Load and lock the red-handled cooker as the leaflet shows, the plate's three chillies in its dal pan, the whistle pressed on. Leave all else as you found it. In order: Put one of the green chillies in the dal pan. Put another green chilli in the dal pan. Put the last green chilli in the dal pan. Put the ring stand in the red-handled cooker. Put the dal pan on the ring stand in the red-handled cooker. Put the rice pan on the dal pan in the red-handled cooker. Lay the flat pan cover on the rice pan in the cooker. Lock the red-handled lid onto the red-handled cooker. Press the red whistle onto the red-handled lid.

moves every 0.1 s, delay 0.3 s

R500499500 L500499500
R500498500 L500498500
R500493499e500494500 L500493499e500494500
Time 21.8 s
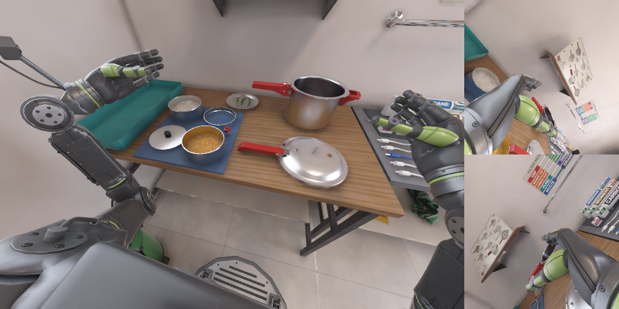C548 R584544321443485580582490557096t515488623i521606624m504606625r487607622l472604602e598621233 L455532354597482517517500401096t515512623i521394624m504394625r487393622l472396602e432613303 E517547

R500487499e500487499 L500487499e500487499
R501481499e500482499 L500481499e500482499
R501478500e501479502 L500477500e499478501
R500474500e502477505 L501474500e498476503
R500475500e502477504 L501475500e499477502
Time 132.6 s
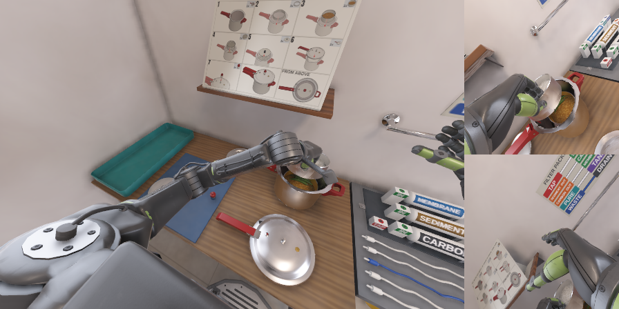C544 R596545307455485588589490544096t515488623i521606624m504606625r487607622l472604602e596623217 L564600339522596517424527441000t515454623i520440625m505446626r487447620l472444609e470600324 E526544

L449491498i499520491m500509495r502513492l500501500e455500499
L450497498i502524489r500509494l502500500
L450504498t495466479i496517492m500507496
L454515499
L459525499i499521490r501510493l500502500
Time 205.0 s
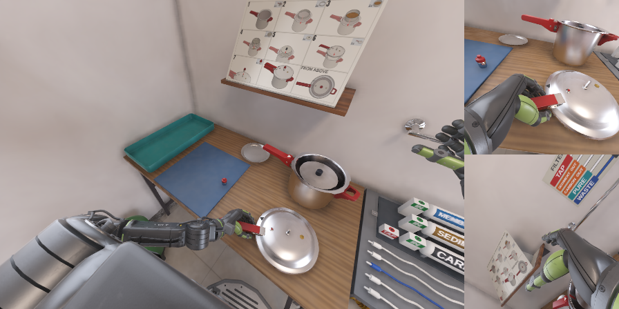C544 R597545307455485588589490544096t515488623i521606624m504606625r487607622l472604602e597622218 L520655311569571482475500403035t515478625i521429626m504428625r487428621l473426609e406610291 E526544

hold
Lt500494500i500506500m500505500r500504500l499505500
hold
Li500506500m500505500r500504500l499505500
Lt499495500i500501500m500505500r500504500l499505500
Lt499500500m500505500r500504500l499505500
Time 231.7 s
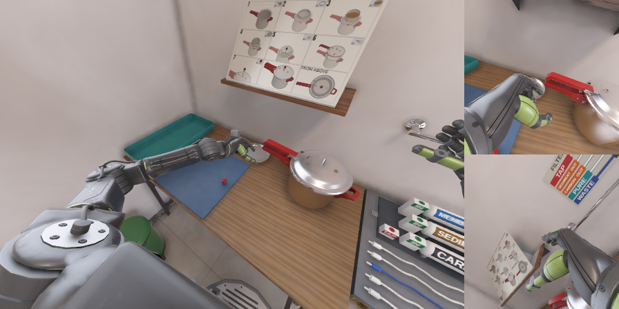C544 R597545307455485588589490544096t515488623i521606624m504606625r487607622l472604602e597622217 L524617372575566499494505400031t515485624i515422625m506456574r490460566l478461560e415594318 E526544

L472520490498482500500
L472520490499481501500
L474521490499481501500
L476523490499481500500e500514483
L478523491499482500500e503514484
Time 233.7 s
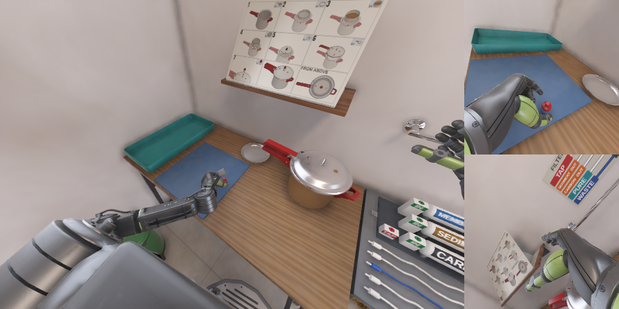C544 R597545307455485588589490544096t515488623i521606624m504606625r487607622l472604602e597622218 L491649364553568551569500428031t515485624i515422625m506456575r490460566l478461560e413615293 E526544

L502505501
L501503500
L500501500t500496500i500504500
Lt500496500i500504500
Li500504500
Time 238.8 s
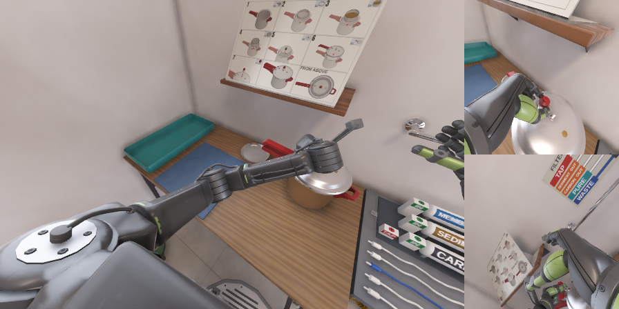C544 R596545307455485588589490544096t515488623i521606624m504606625r487607622l472604602e596623217 L581597357567568529540500409009t515470624i515437625m507455563r490458556l478459551e490596319 E526544

L515500498501500501500e510484504
L518501499e513483502
L516502499e512487500
L511503499e508491500
L505503499e504493501
L500502499e501495502
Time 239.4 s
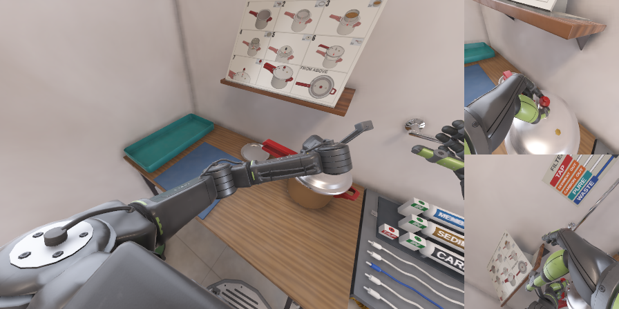C544 R596545307455485588589490544096t515488623i521606624m504606625r487607622l472604602e596622217 L588598357566569530540501409009t515470624i515437625m507455563r490458556l478459551e494591320 E526544

hold
hold
hold
hold
hold
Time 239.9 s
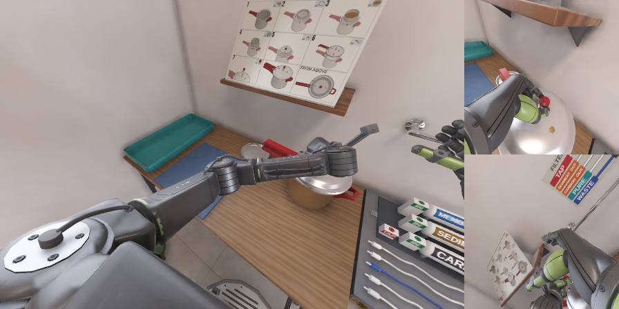C544 R596545307455485588589490544096t515488623i521606624m504606625r487607622l472604602e596622217 L591600357566569530541501409009t515470624i515437625m507455563r490458556l478459551e496588320 E526544

L499500499
L499502499e500497501
L499504499e499495503
L499504500e499496503
L499505499e500497502
L498504499e499496503
L498504500t500486496r500499500l500499500e498496503
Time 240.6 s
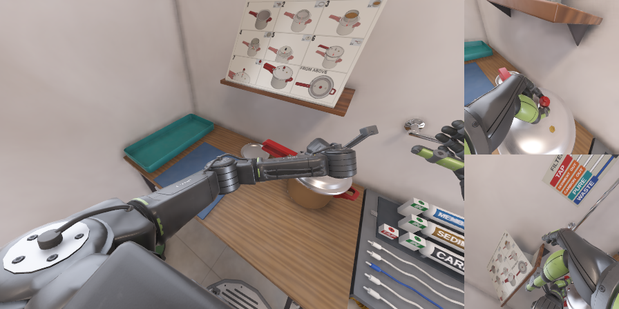C544 R596545307455485588589490544096t515488623i521606624m504606625r487607622l472604602e596623217 L591601356566568530541501409009t515470624i515437625m507455563r490458556l478459551e495587321 E526544

L499504500e499496502
L499503500e499496502
L498504500e499496502
L498502500e499497502
Le500498501
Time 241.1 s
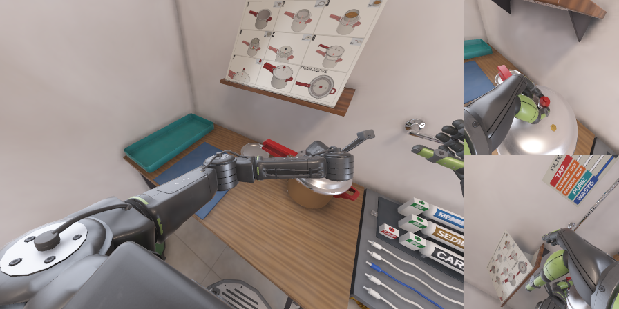C544 R596545307455485588589490544096t515488623i521606624m504606625r487607622l472604602e596622217 L592604356566568530540501409009t515470624i515437625m507455563r490457556l478458551e495585322 E526544

L498499500
hold
hold
Lt501493498i501507498
Lt499500500i500500501e500495502
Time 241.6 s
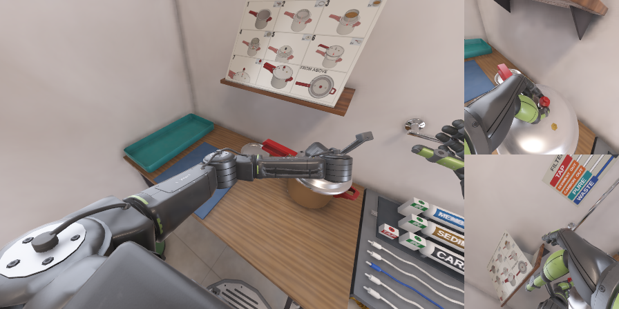C544 R596545307455485588589490544096t515488623i521606624m504606625r487607622l472604602e596622218 L591605356566569530540501409009t514470624i515437625m507455563r490457556l478458551e494584323 E526544

Lt500502500i500498500
Lt500504500i500496500
Lt500508500i500491499m500500502r500501502l500501501
Lt501508500m500503504r500500504l501503503
Lt501505500m500502508r500502506l501502506
Lm500501507r500501503l501501504
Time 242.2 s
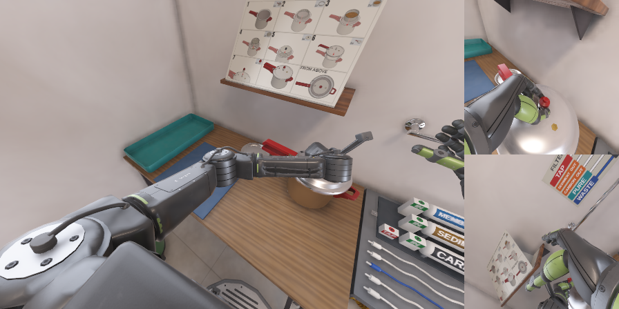C544 R596545307455485588589490544096t515488623i521606624m504606625r487607622l472604602e596622218 L591605357566569530541500409013t514473624i515435626m507455563r490457556l478458551e494583324 E526544

L499498499m500499506r500503504l500500502
Lt500499500m500499504r500502503l500500502
hold
L499498499r500500502e500494502
L499495499l501500502e500491503
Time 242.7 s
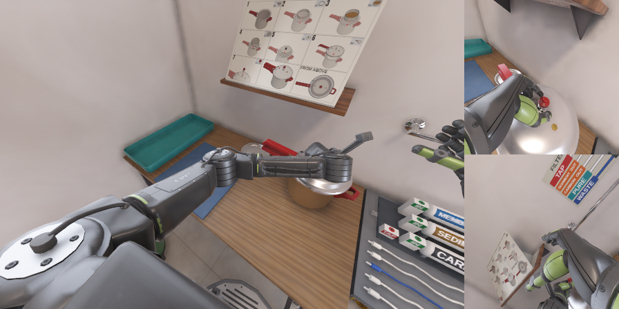C544 R596545307455485588589490544096t515488623i521606624m504606625r487607622l472604602e596622217 L591605356566569530540501409023t515480624i515427625m507457571r490459562l478460556e494583324 E526544

L498492500r500499501
L498488500r500499501
L498483500e501490503
L500483496l500501501e502484504
L502487492e505483502
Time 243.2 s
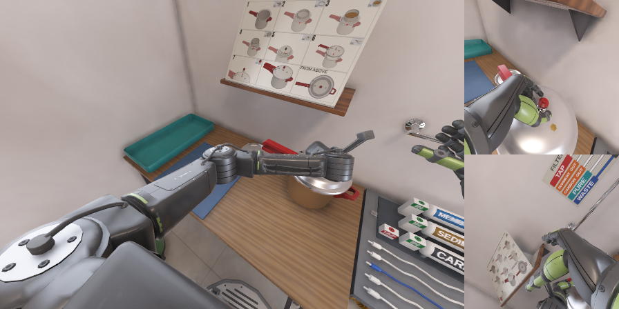C544 R596545307455485588589490544096t515488623i521606624m504606625r487607622l472604602e596622217 L591604356566569530541501409022t515479624i515427625m507457574r490460565l479460559e494580325 E526544

L504491488e507483500
L505495485e508487498
L503498488
L501502494
L499506498
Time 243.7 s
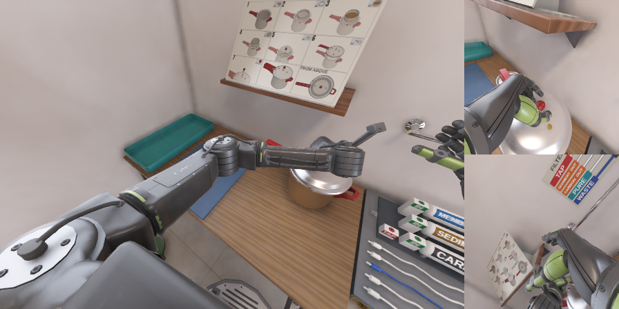C544 R596545307455485588589490544096t515488623i521606624m504606625r487607622l472604602e596623217 L593597354566569530540501409022t515479624i515427625m507457574r490460566l479461560e496573326 E526544

L498509500
L498511500
L498514499
L499518499i498499501
L499521500
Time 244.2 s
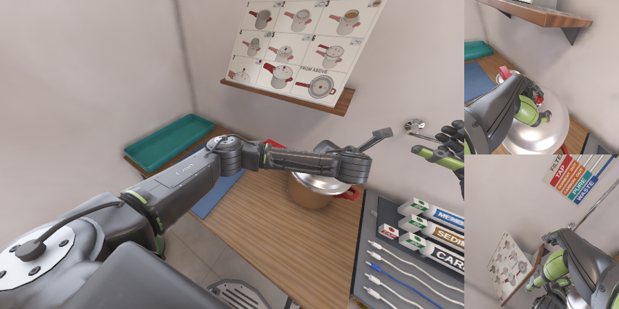C544 R596545307455485588589490544096t515488623i521606624m504606625r487607622l472604602e596623218 L594598351567568530541501409022t515479624i516427625m507457574r490460566l478461560e498572325 E526544

L499521500
L499519500i496499501
Li495499501
Li494499501
hold
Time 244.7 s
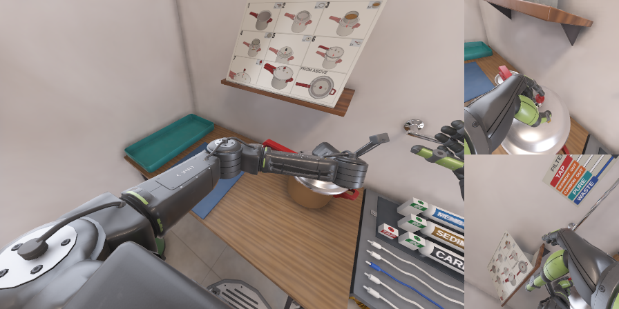C544 R597545307455485588589490544096t515488623i521606624m504606625r487607622l472604602e597623218 L595600352567566532541503409022t515479624i519427625m507457574r490460566l478461560e498574326 E526544

L499516501i493499500
L499511501
L499506501i493499500
L499501500i493499500e500496501
L498497501i494499500e499493502
L496494503i495500499e499491503
